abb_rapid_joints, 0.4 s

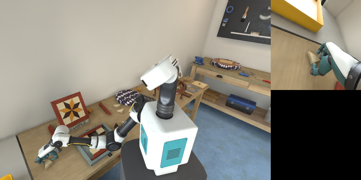R joints 27 8 83 15 -71 -12, 586 -268 22, 0 0 -100, 98 18 0, 25, tips 16 20 107, 16 75 108, 6 44 74, -10 40 66, -21 39 60. Torso joints 323. Base. Camera 260 405 884, -25 -84 -48, -97 25 7
MoveAbsJ [27.2,8.1,82.9,14.6,-70.7,-11.5], vmax, fine, tool0;
g_MoveTo 24.6;
Set_thumb [16.0,19.6,106.7];
Set_index [16.4,74.6,107.8];
Set_middle [6.5,43.9,74.1];
Set_ring [-9.7,40.3,66.1];
Set_little [-21.0,38.9,59.6];
Set_torso [322.5];
Set_base [0.0,0.0,0.0];

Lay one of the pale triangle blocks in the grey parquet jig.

MoveAbsJ [26.7,7.8,81.3,14.5,-68.6,-11.9], vmax, fine, tool0;
g_MoveTo 18.1;
Set_thumb [16.8,21.9,106.8];
Set_index [17.4,69.6,107.9];
Set_middle [6.5,43.1,73.6];
Set_ring [-9.8,40.5,65.7];
Set_little [-20.8,38.8,59.7];
Set_base [0.1,0.0,0.0];
